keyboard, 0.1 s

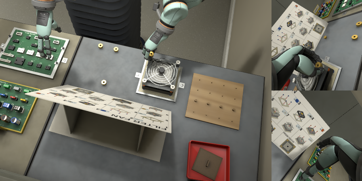R -262 689 460, 0 100 0, -26 0 -97, 81, tips 13 -10 103, 18 89 104, 3 90 105. L 54 836 508, 1 100 0, 66 -1 75, 13, tips 13 -26 104, 20 -51 105, 4 -52 106. Base. Camera 933, 0 92 39, 100 0 0

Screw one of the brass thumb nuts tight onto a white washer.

L> d1 e10 x12
